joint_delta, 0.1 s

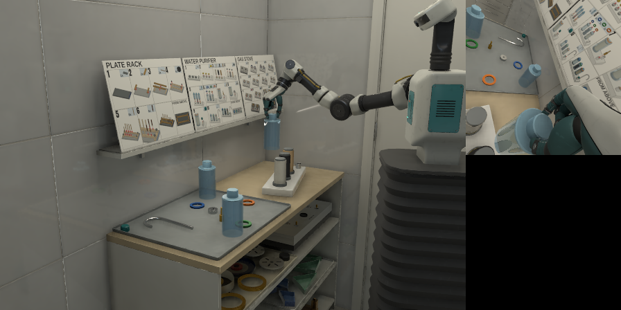R joints 64 34 61 48 -102 -42, 590 -452 342, 0 -1 -100, 82 58 0, 21, tips 15 22 124, 15 71 125, 6 45 62, -10 43 56, -22 41 51. Torso joints 425. Base. Camera 376 1602 654, 19 -95 -24, -98 -19 0

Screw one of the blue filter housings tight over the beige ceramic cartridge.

R495565489545493480485t501514497i502486497m500500500r500500500l500500500 B500500500
